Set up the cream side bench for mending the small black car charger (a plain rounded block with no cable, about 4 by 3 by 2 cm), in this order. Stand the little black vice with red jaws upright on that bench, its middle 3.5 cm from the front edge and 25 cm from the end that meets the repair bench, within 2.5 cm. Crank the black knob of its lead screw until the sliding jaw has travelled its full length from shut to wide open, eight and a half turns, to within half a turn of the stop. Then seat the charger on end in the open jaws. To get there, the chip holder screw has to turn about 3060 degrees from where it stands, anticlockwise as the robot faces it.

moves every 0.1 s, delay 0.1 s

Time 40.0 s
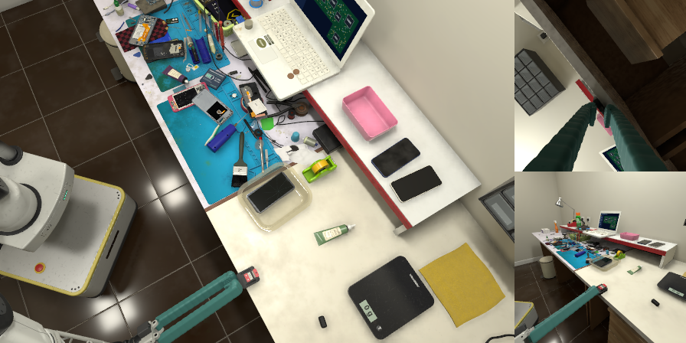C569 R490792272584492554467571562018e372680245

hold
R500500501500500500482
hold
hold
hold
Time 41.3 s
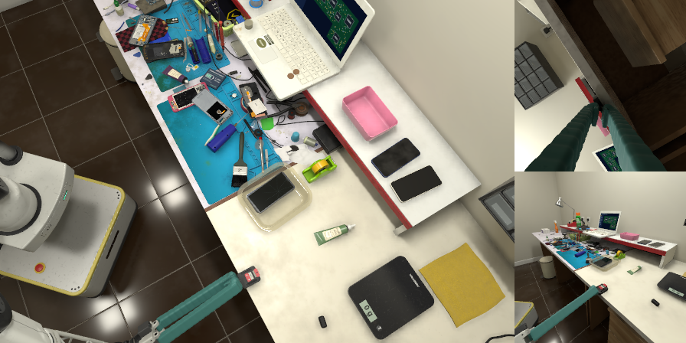C569 R490792273583493555471580553007e371679246

R499501501464500481500
R499502501462500480500
R499503500462500480500
R500503500462500480500
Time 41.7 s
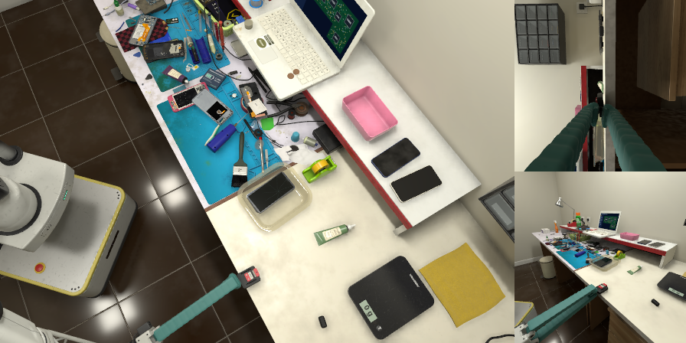C569 R490793273582499557498600504007e369675247

R500503499463500480500
R500502499463500480500
R501503499463501481500
R501502499465501482500
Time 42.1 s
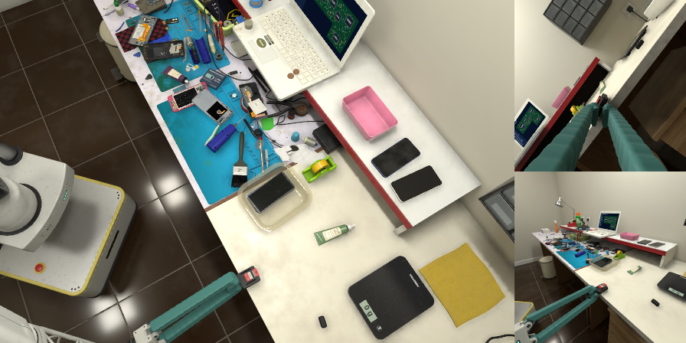C569 R490794273583506556527583451007e366671250

R501502498466500482500
R501501497466500482500
R501501497466500482500
R501502498466500483500
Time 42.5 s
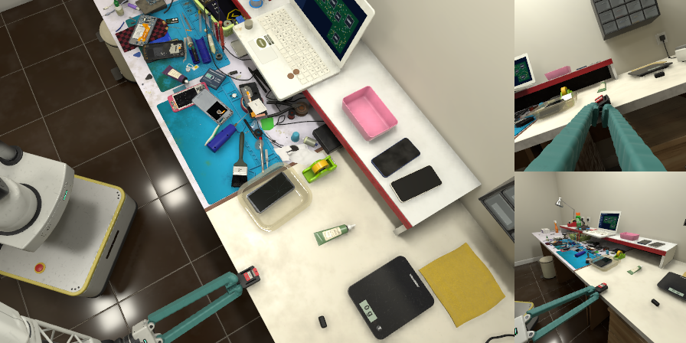C569 R490795272586510551544538419007e364666254

R502502497467500483500
R502502498467500483500
R502501498467501483500
R501498498467501482500
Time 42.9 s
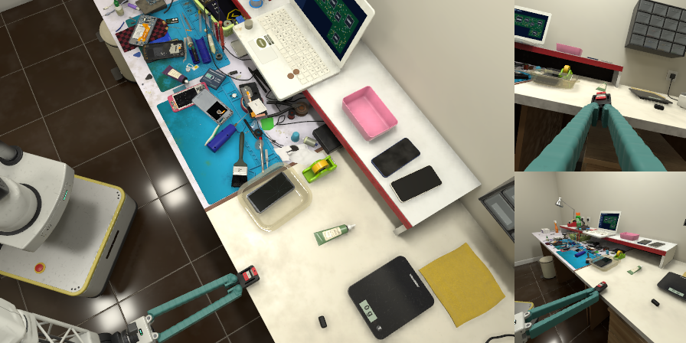C569 R491796271588512545547483413007e363664256

R500498498467500482500
R501498497467500482500
R501498497467500482500
R501498498468500482500
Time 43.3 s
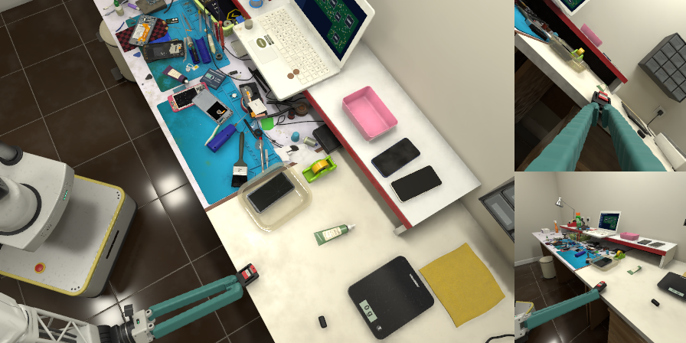C569 R491795269591509539535433435007e363664257

R501497499468500482500
R501496499467500482500
R500497499467500482500
R500497500467499481500
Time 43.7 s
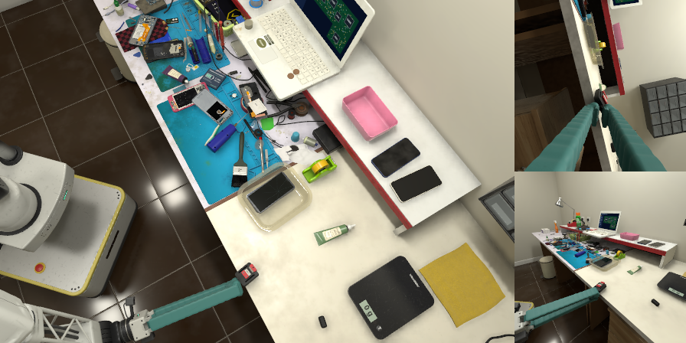C569 R492793269593504536513404477007e366666256

R500497500466499481500
R499497500466500481500
R499497501466500481500
R499498501466500481500
